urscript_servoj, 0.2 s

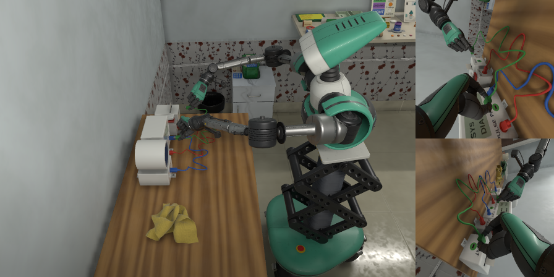R joints 74 64 -69 82 117 -44 -105, 640 -304 89, 65 -1 -76, 1 100 0, 5, tips 16 33 124, 15 60 126, 7 45 62, -10 43 56, -22 42 51. L joints 107 15 -117 72 99 -17 -48, 673 -60 88, 65 0 -76, 1 100 1, 5, tips 16 -33 124, 15 -60 126, 7 -45 63, -10 -43 56, -22 -41 51. Torso joints 204. Base. Camera 492 1190 1074, 3 -78 -62, -100 -2 -4
servoj([1.2911, 1.1117, -1.2110, 1.4233, 2.0384, -0.7753, -1.8308]) # right
rq_move(241) # right
set_thumb([0.016, 0.033, 0.124]) # right
set_index([0.015, 0.060, 0.126]) # right
set_middle([0.007, 0.045, 0.062]) # right
set_ring([-0.010, 0.043, 0.056]) # right
set_little([-0.022, 0.042, 0.051]) # right
servoj([1.8649, 0.2621, -2.0393, 1.2504, 1.7256, -0.2905, -0.8308]) # left
rq_move(242) # left
set_thumb([0.016, -0.033, 0.124]) # left
set_index([0.015, -0.060, 0.126]) # left
set_middle([0.007, -0.045, 0.063]) # left
set_ring([-0.010, -0.043, 0.056]) # left
set_little([-0.022, -0.041, 0.051]) # left
set_torso([0.204])
set_base([0.000, 0.000, 0.0000])

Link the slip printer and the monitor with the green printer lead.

rq_move(255) # right
set_thumb([0.016, 0.040, 0.122]) # right
set_index([0.017, 0.052, 0.123]) # right
set_ring([-0.011, 0.043, 0.055]) # right
set_little([-0.021, 0.041, 0.052]) # right
servoj([1.8638, 0.2618, -2.0386, 1.2494, 1.7261, -0.2908, -0.8323]) # left
rq_move(255) # left
set_thumb([0.017, -0.043, 0.121]) # left
set_index([0.016, -0.052, 0.123]) # left
set_little([-0.021, -0.041, 0.052]) # left
